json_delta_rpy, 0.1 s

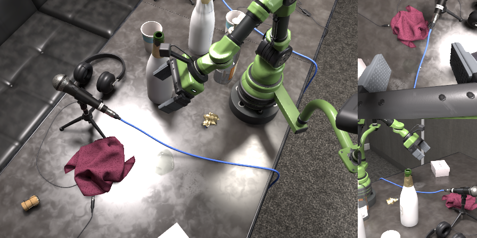R 354 56 1041, 74 -14 -66, -17 -99 2, 94. Camera 510 550 1766, -20 -48 -86, -95 32 4

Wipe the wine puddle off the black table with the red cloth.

{"arm": {"position": {"x": 15.8, "y": 5.2, "z": -18.0}, "rotation": {"roll": 0.3, "pitch": 0.4, "yaw": 0.0}}}
